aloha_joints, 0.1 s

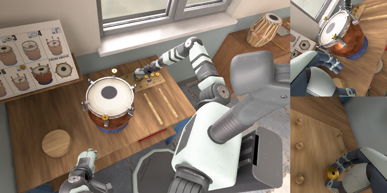R joints 106 55 14 86 -4 6 -59, 511 -426 29, 0 0 -100, 100 6 0, 19, tips 13 22 104, 20 55 105, 6 53 105, -8 34 52. L joints 149 73 51 123 57 -29 -88, 397 241 322, -3 -1 -100, -51 86 0, 43, tips 13 -12 105, 20 -67 105, 5 -67 105, -8 -34 55. Torso joints 715. Base. Camera 246 316 1012, 13 -54 -83, -90 -42 13
[2.602, 1.275, 0.893, 2.149, 1.002, -0.506, -1.533, 0.54, 0.013, -0.012, 0.105, 0.020, -0.067, 0.105, 0.005, -0.067, 0.105, -0.008, -0.034, 0.055, 1.857, 0.959, 0.250, 1.504, -0.072, 0.103, -1.038, 0.24, 0.013, 0.022, 0.104, 0.020, 0.055, 0.105, 0.006, 0.053, 0.105, -0.008, 0.034, 0.052, 0.715, 0.000, 0.000, 0.000]

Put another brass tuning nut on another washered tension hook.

[2.602, 1.275, 0.893, 2.149, 1.002, -0.506, -1.533, 0.53, 0.013, -0.012, 0.105, 0.020, -0.068, 0.105, 0.005, -0.068, 0.105, -0.008, -0.033, 0.055, 1.857, 0.959, 0.250, 1.504, -0.073, 0.103, -1.038, 0.06, 0.014, 0.033, 0.101, 0.019, 0.049, 0.104, 0.005, 0.049, 0.103, -0.008, 0.034, 0.050, 0.715, 0.000, 0.000, 0.000]
